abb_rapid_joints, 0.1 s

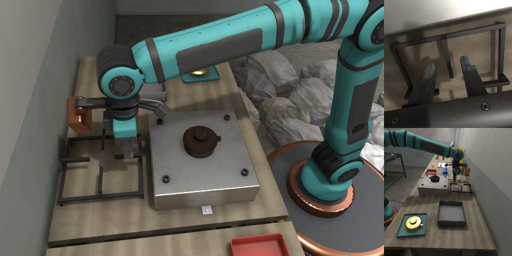R joints -19 14 88 0 77 6, 759 238 87, 1 0 -100, -23 97 0, 36. Camera 616 717 666, -1 -70 -72, -100 -5 7
MoveAbsJ [-18.9,13.9,88.3,-0.2,77.1,5.8], vmax, fine, tool0;
g_MoveTo 35.7;

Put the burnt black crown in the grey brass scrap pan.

MoveAbsJ [-19.5,7.9,92.7,-0.2,78.9,0.8], vmax, fine, tool0;
g_MoveTo 61.7;
